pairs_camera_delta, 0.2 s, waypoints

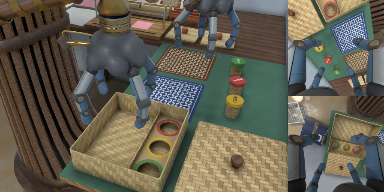R -55 16 635, 0 81 59, 80 -35 48, 138, tips 0 -83 179, 75 0 179, 0 75 179, -75 0 179. L 195 -172 888, 0 80 60, -100 -1 2, 138, tips 0 83 179, 75 0 179, 0 -75 179, -74 0 179. Base. Camera 648, 0 -80 -60

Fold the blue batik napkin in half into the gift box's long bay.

R: position x=+17 y=-26 z=+32 rotation rx=+0.5 ry=+4.4 rz=+3.3 grip=-19 thumb thumb_x=+0 thumb_y=+9 thumb_z=+0 index index_x=-12 index_y=+0 index_z=+0 middle middle_x=+0 middle_y=-12 middle_z=+0 ring ring_x=+12 ring_y=+0 ring_z=+0 | L: position x=-8 y=-9 z=+8 rotation rx=+0.5 ry=+12.5 rz=+10.0 grip=-19 thumb thumb_x=+0 thumb_y=-9 thumb_z=+0 index index_x=-12 index_y=+0 index_z=+0 middle middle_x=+0 middle_y=+12 middle_z=+0 ring ring_x=+12 ring_y=+0 ring_z=+0 | base forward=+0 left=+0 turn_left=+0.0
